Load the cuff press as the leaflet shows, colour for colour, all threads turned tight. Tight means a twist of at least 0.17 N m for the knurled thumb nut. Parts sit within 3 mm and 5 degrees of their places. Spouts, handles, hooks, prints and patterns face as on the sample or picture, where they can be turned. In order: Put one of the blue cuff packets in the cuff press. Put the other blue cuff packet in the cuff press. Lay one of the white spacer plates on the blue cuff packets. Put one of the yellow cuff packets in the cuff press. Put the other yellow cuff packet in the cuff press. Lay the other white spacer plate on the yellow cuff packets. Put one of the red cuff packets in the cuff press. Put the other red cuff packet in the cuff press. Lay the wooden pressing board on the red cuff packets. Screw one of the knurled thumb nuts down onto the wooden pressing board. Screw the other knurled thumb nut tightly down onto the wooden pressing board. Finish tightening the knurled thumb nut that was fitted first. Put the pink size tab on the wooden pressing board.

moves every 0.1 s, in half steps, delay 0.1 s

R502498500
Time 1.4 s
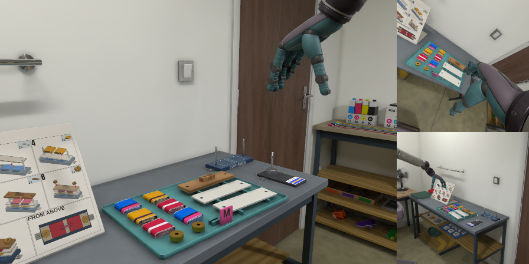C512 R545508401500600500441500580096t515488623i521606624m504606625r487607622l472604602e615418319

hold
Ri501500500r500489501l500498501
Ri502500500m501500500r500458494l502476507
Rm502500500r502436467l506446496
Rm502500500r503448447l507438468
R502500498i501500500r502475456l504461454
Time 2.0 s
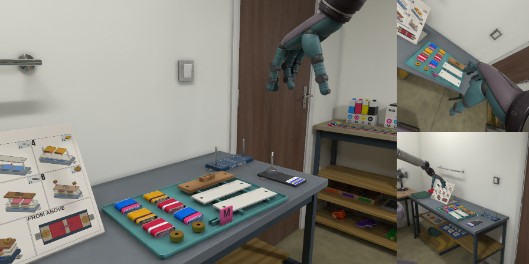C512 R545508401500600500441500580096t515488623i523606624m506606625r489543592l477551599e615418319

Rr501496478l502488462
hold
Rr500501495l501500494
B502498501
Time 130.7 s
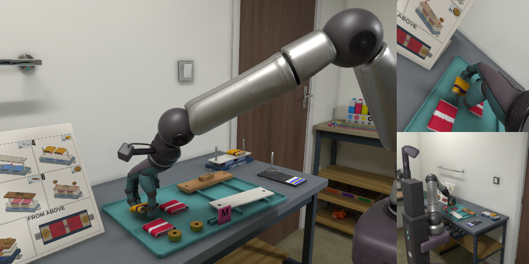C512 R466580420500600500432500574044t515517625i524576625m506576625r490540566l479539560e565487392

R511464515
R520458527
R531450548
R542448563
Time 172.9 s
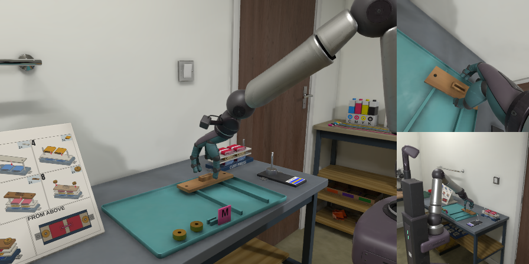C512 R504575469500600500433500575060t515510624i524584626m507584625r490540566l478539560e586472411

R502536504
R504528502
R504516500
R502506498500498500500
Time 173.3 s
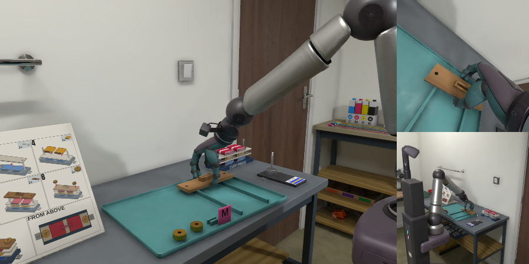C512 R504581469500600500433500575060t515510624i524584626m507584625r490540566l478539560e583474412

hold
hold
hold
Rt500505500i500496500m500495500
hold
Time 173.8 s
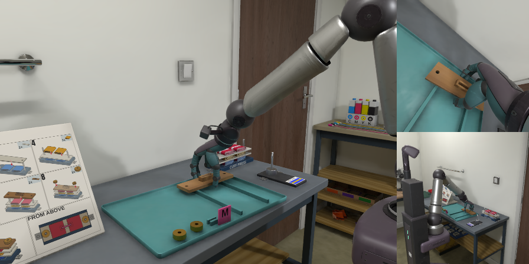C512 R504581469500600500433500574058t515510624i524584626m507583625r490540566l478539560e583474412

R502496500t500505500i500495500m500495500
Rt500504500i500495500m500495500
Rt500507499i500497499m500496499
Rt502525495i499489498m499489497r500501498l501501498
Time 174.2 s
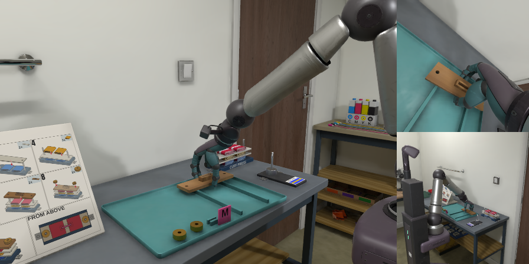C512 R504581469500600500433500574051t515513625i524579626m507579626r490540566l478539560e583474412

Rt504541487i498481496m499481494r500500497
Rt504545484i498478495m499478492l501501497
Ri498476495m499476493r500500497
Rt503541486i498477495m500478493r500500497l500500498
R502494502t502535490i499481497m500481495r500500497l500500498
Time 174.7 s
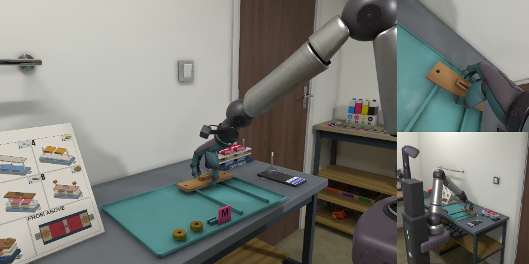C512 R504581469500600500433500574047t515516624i523579625m506579625r490540562l479540557e583474412

R506478504t501528493i499485498m500485496r500500497l500500498
R509458513t501520497i499489499m499489498l500501498
R518434531t501514498i499492499m500491498r500501497l500501498
R528420554t501511499i499494500m500493499l500501498
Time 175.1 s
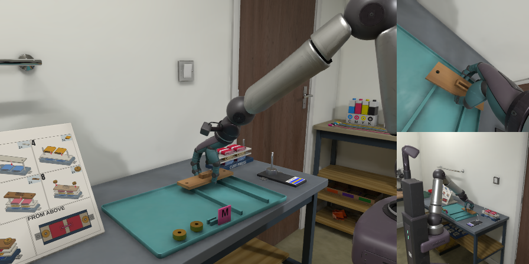C512 R505577471500600500433500574049t515515624i524579625m506579625r490540559l479541554e587472413

R539416577t501509499i500496500m500495499r500501498l500501498
R546420591t501513499i500494500m500494499l500501498
R551428602t501521497i499490499m500490498r499502499l500500499
R553436608500498500500t502531493i499485497m499485496
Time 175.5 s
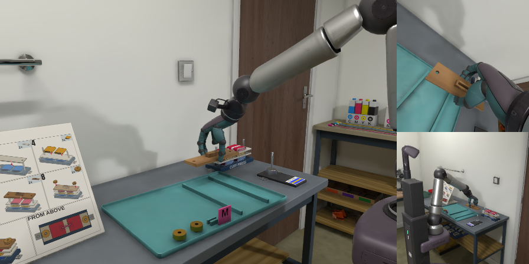C512 R511563484500600500433500574049t515514625i524578626m507578625r490541557l478542552e595470419

R552446614t502531492
R550458616m499484496
R550476620500498502500t502529493m500485496r500500499
R550496618t502527494i498486498m500486496
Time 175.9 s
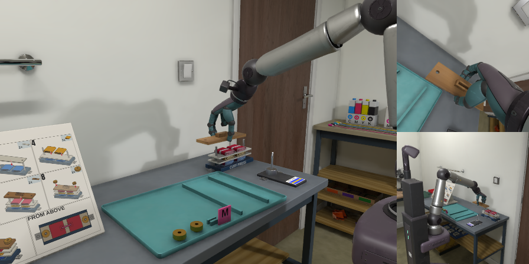C512 R520554504500600500432500573048t515515624i524578625m506578625r490543557l478541551e598471427

R545522603500498500500t502525495i499488498m500487497
R537540579502498500500t502522496i499489498m499488497
R523544548t501520497i499490499m499489498
R512536523t501518497i499491499m500490498
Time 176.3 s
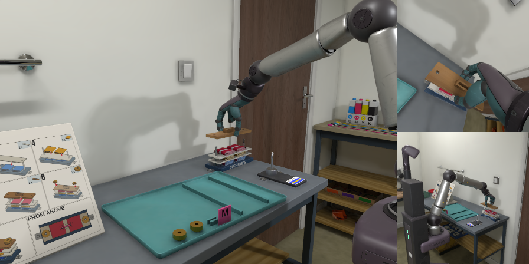C512 R527558522500600500431500572048t515515624i524578625m506578626r490543556l478541551e597474438

R504520506e489506509
R502508500500500500500t501519497
Rt501522496i499490498m499489497
Rt502524496i499489499m499488497
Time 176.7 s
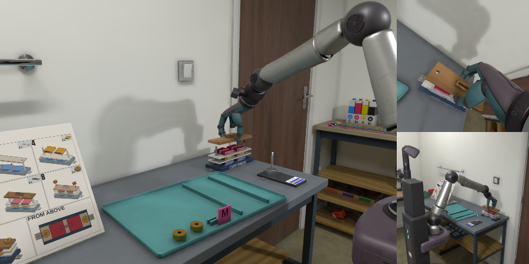C512 R528562524500600500431500572049t515514624i524578625m507578626r490543556l478541551e595475439

Rt502524495i499489498
Rt502525495i499488498
Rt502524495
R502500500
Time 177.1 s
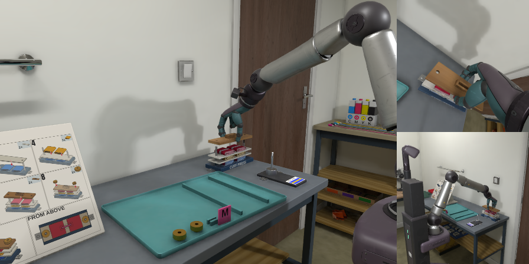C512 R528562524500600500431500572048t515515624i524578625m506578626r490543556l478541551e595475439

R500506500
R500510500
R500512498
R502510498
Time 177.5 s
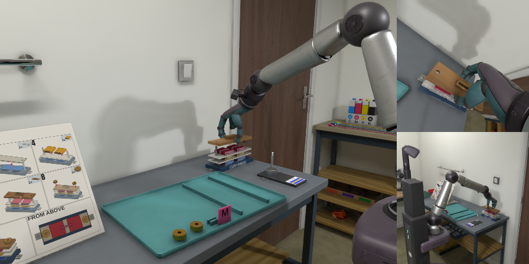C512 R528563524500600500431500572048t515515624i524578625m506578626r490543556l478541551e595475439

R502512498
R502510500
hold
hold
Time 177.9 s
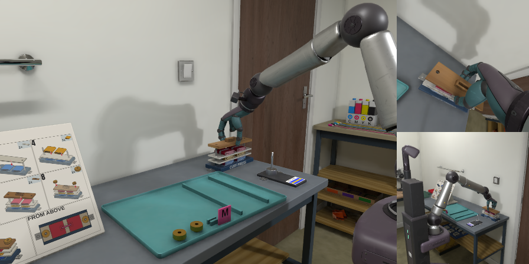C512 R528565524500600500431500572048t515515624i524578625m506578626r490543556l478541551e595476440

hold
R500504498
R500512498
R500518498
R500516500
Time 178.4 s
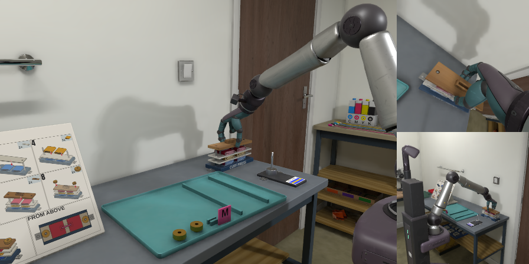C512 R528567524500600500431500572048t515515624i524578625m506578626r490543556l478541551e594476441

R502510500
hold
hold
hold
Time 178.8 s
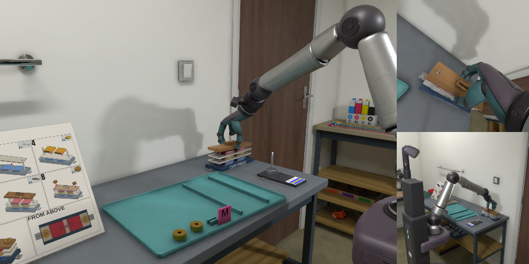C512 R528569524500600500431500572048t515515624i524578625m506578626r490543556l478541551e594477441

R504500500
hold
R502502498502500496500
R502504498504500494500
R500504498506500494500
